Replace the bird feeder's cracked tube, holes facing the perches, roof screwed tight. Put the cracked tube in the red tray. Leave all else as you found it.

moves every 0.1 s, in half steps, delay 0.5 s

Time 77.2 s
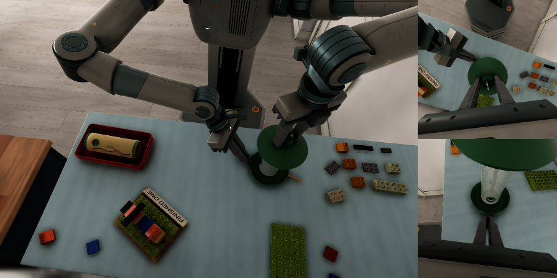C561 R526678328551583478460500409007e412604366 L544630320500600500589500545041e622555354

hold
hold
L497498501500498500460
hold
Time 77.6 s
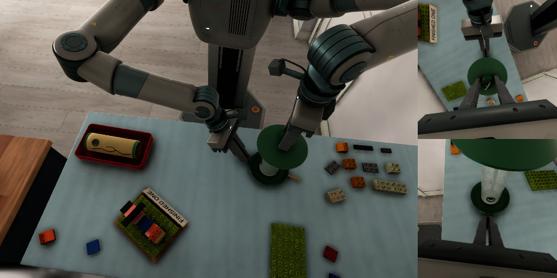C561 R526678328551583478460500409007e412604366 L544630320499600500527500596041e620549357

hold
hold
L499498502500526500500
L499498504500570500500
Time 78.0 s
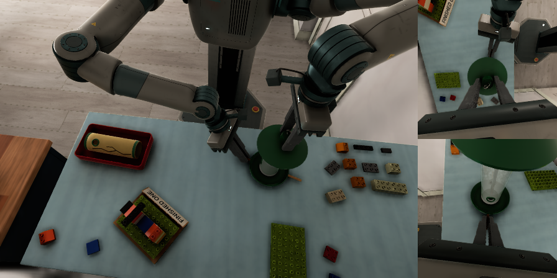C561 R526678328551583478460500409007e412604366 L544630320499600500505500600041e619547358

L499498504500612500500e508532482
L499498502500634500500
L499498502500640500500
L497498501500642500500e506536481
L497498501500642500500
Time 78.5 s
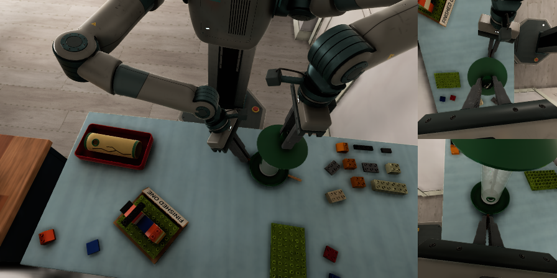C561 R526678328551583478459500409007e412604366 L544630320499600500507500600031e619547358

L497498501500642500500
L497498501500642500500e505534483
L497498501499642502500
L497498501499642502500e504530487
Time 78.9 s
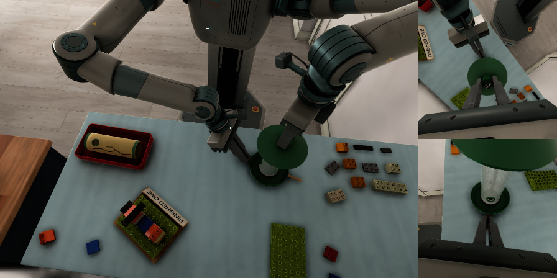C561 R526678328551583478460500409007e412604366 L544630320500600500569500572031e621553355

L497498501499642502500
L497498501499642502500e502532486
L497500503499642502500
L497500503499642502500e502528488
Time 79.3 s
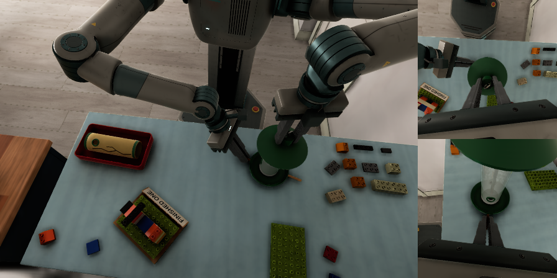C561 R526678328551583478459500409007e412604366 L544630320500600501600500498031e622558353

L497500503501642503500
L497500503501644503500e501526490
L497500503501644503500
L497500503502644501500
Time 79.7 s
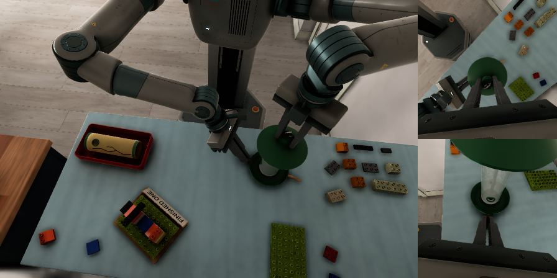C561 R526678328551583477459500409007e412604366 L544630320501600500566500425031e623563351

L497500503502642501500e499526489
L497500503502618501500
L497500503502574501500
hold
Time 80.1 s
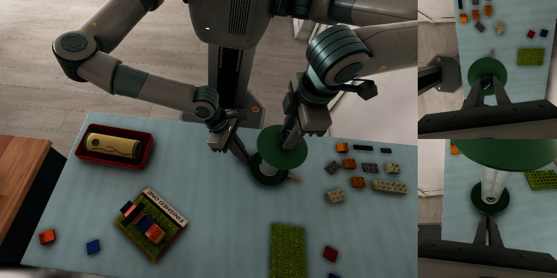C561 R526678328551583478459500409007e412604366 L544630320501600500490500401031e623568349

hold
hold
hold
L499500504502546501500
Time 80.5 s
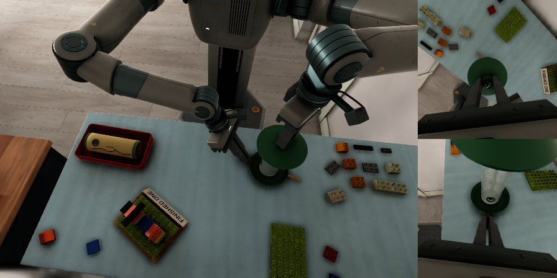C561 R526678328551583478460500409007e412604367 L544630320501600499421500439031e624571347

L499500504502592501500e498516493
L499500504502630501500
L499500504502632501500
L499500504502596501500
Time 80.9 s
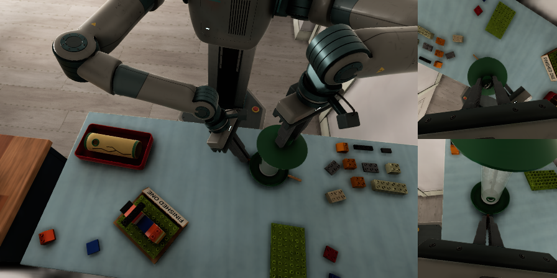C561 R526678328551583478460500409007e412604367 L544630320501600499413500451031e624572347

L499498504500554500500
hold
hold
hold
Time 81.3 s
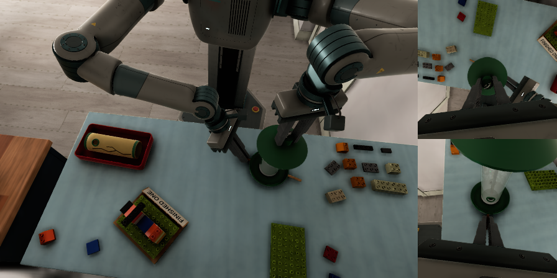C561 R526678328551583478459500409007e412604366 L544630320500600499401500489031e624574347

hold
L499500504500552500500e497504497
L499500504500592500500
L501500504501592498500
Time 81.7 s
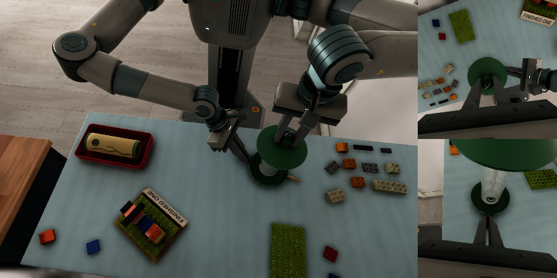C561 R526678328551583477458500409007e412604366 L544630320500600499404500528031e624577346

hold
L499498504
L497498503500510500500
hold
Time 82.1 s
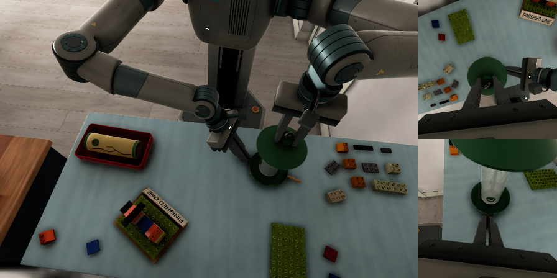C561 R526678328551583477458501409007e412604366 L544630320500600499405500532032e624577346

hold
hold
R499500502498498499533 L497498503500504500528
hold
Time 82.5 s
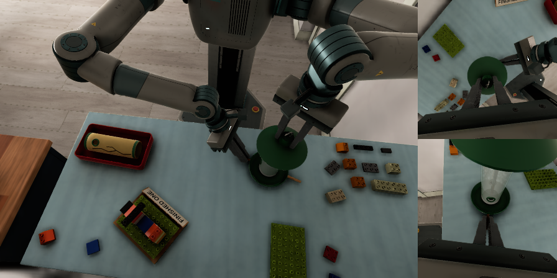C561 R526678328551583477458501409007e412604366 L544630320500600500424500565032e624578345

hold
L499498502
R499492504 L499492502
R494486506 L499480502
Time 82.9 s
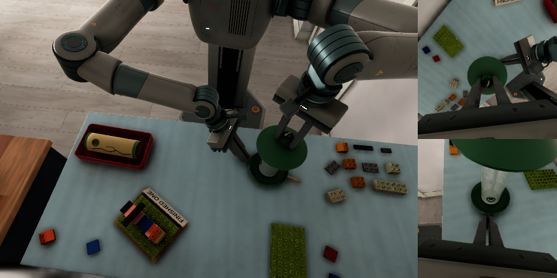C561 R526678328551583477458501409007e412604367 L544630320500600499425500566031e624578345

R484472510 L499454502
R472456514 L499426504e488464505
R461436519 L499404504e483450507
R450420524 L497392503
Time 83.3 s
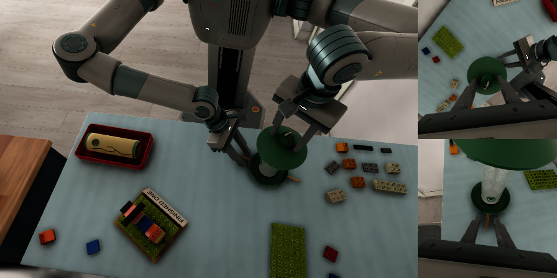C561 R526679328551583477459500409040e412605367 L544630320500600500426500567059e623578345

R446414525 L499402504
R450418524e450446533 L499422504
R461434519 L499450502
R472454514
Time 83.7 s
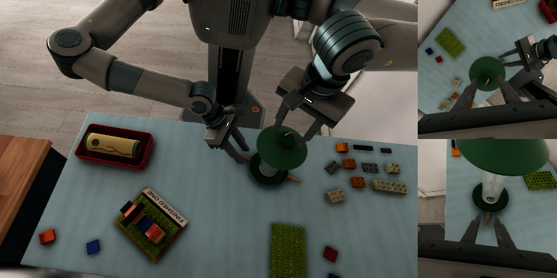C561 R524675329551583477459500409040e409602368 L544624320500600500426500567059e623576346

R482472509
hold
hold
hold
